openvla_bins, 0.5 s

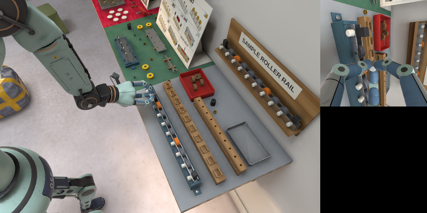R -40 -47 852, 76 -4 65, 64 -14 -76, 8, tips 0 -12 147, 8 5 145, -12 7 147. Base. Camera 778, -5 -58 -81

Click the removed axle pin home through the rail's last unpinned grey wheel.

97 141 144 188 166 139 0 128 128 128 128 128 128 128 128 128 128 128 128
